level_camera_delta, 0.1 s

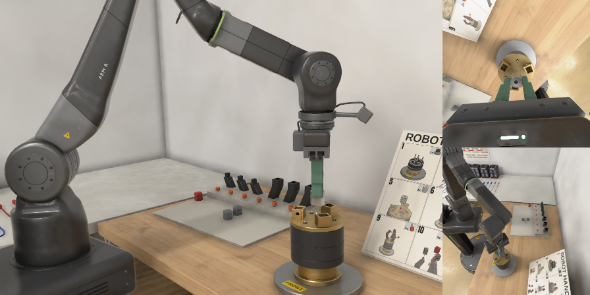R 174 271 923, 0 100 0, -22 0 -98, 25. Base. Camera 466, -1 19 98, 100 4 0

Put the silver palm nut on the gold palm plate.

R500502500500499500475 B500500500
